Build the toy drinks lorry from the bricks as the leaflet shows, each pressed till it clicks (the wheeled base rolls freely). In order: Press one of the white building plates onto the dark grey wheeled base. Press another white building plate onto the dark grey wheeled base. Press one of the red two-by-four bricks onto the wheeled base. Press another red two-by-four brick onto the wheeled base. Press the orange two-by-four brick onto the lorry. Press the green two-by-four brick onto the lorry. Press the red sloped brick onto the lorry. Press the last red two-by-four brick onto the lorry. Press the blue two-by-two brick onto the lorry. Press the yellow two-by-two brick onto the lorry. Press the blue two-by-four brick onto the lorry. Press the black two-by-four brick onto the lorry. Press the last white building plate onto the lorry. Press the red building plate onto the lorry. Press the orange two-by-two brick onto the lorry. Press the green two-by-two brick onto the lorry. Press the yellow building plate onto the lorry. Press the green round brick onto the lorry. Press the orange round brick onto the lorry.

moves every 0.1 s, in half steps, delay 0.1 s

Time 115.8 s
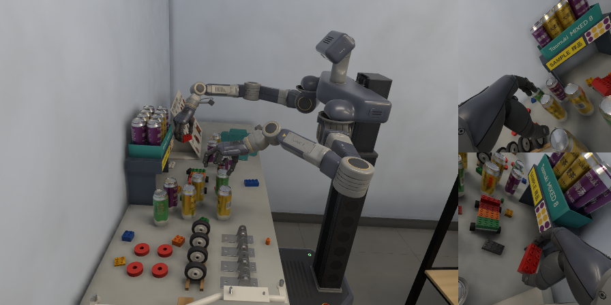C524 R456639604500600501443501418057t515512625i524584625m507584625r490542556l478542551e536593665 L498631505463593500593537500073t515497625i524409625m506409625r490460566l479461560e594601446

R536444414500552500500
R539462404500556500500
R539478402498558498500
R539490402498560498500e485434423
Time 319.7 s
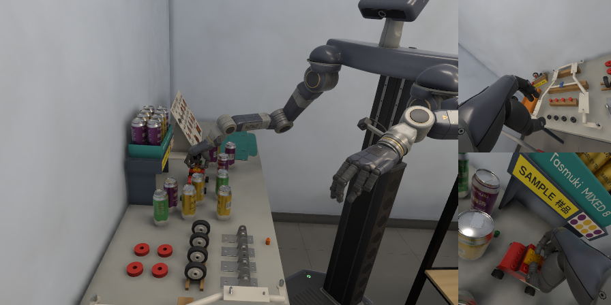C524 R475660556500600500400500503011t517529606i518564607m506545562r490543556l478542551e566615600 L571592404469593479578537551042t515481624i524425626m507425626r490460566l479461560e684544407

R500472502i500501500m500499505r500500503l500500503
Rm500499506r500498506l500499504
Rm500500506r500499504
Rm500500506r500498506l501498505
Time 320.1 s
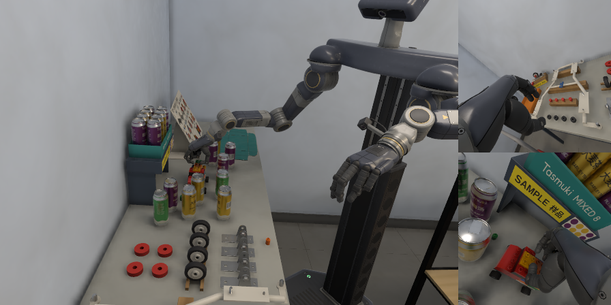C524 R475655556499600500400499503012t517528606i518565607m506544567r490542560l478541554e565614601 L571592404469593479578537551042t515481624i524425626m507425626r490460566l479461560e684544407

R502496502m500500505
R502474502m500499504r500498503
R502450502r500500502l500500502e479480512
R500442500
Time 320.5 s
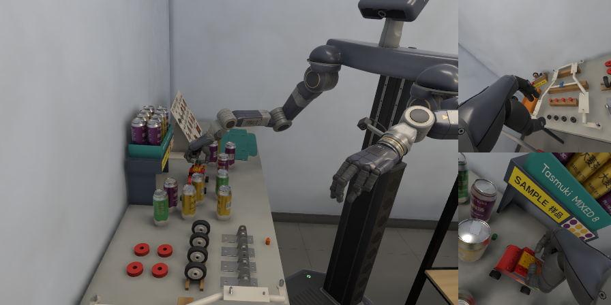C524 R475652556499600500400499503012t517528606i518566607m506544573r490540565l479539558e564612602 L571592404469593479578537551042t515481624i524425626m507425626r490460566l479461560e684544407

R502448500500500498500m500500501r500500501
R502468500
R500490500500500500500
hold
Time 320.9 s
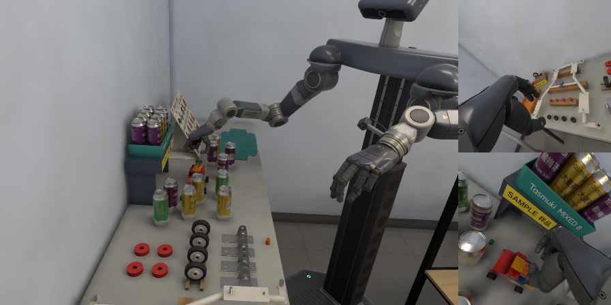C524 R475643556500600500400500503011t517528606i518566607m506544574r490540566l478540559e561610603 L571592404469593479578537551042t515481624i524425626m507425626r490460566l479461560e684544407

hold
Ri500501501
Rt501497504i499505506m500500504
R502498502t501487514i500517515m499505522
Rt501476518i502530517m498528544
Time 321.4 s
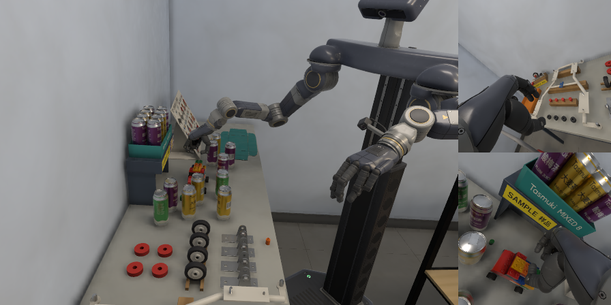C524 R475643556500600500400500503018t518524611i517572615m506543580r490540566l478540559e561610603 L571592404469593479578537551042t515481624i524425626m507425626r490460566l479461560e684544407

Rt500468513i504532510m499552545
Rt498473505i506523502m499553529
Rm502538509
Rt497492498m502519500
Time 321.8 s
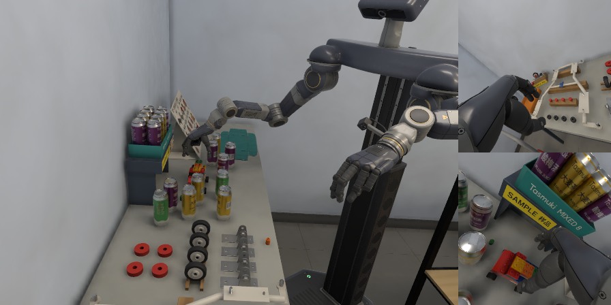C524 R475643556500600500400500503096t517491624i522605624m505598626r490540566l478540559e561610603 L571592404469593479578537551042t515481624i524425626m507425626r490460566l479461560e684544407

Ri501501500
hold
Rt500499500m500501500
hold
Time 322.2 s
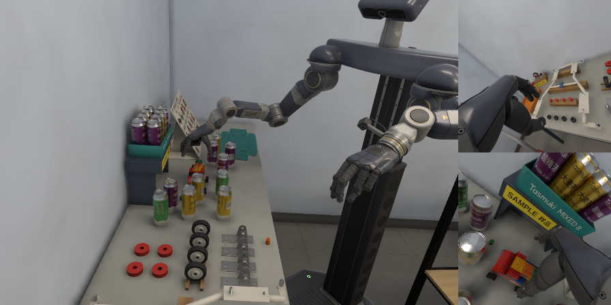C524 R475643556500600500400500503096t515488623i523606624m506606625r490540566l478540559e561610603 L571592404469593479578537551042t515481624i524425626m507425626r490460566l479461560e684544407

hold
R502468500t500510502i500496501m500496500
R502432500t500512502i500488501m500488500
R500402502t500511501i500488501m500488500e459456516
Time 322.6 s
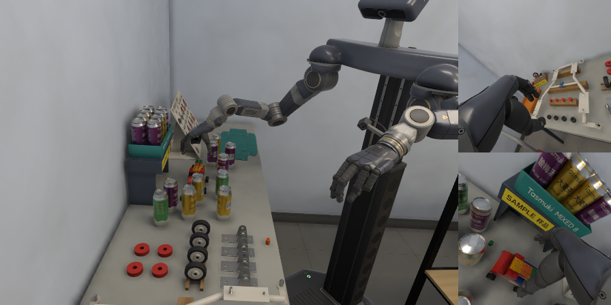C524 R475636556500600500400500503091t515495625i523600626m506602625r490540566l478540559e559608604 L571592404469593479578537551042t515481624i524425626m507425626r490460566l479461560e684544407

R500386502t500511500m500488500e450444519
R500378500t500509500i501492499m500488500e445438513
R500376498t500510500i501491500m500488500e445434509
R498376498500494500500t500512500i500490500m500488500e446430505
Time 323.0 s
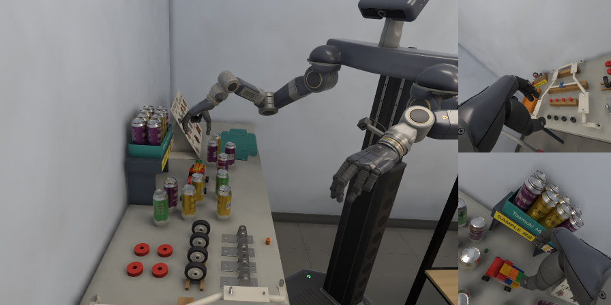C524 R474610556500600500400500503065t515507625i524587626m506586625r490540566l478540559e547594608 L571592404469593479578537551042t515481624i524425626m507425626r490460566l479461560e684544407

R497378494500488500500t500510500i500489500m500488500e448428499
R493378487500486498500t500509500i500489500m500488500e447422491
R488384475500484498500t500509500i500488500m500489500e446420481
R475410452500476500500t500509500i500494500m500495500e449430469
